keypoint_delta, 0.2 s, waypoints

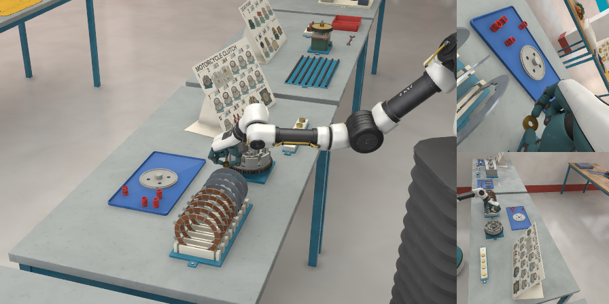R 0 958 1727, 8 96 28, -97 1 25, 10, tips 17 27 107, 19 60 108, 6 45 64, -10 42 57, -22 41 52. Base. Camera 1054, 0 47 88, 100 -1 0

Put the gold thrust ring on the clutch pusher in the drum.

R506470510500498507509498505t500502499i500496499m500500500r500499501l500500500 B500500500
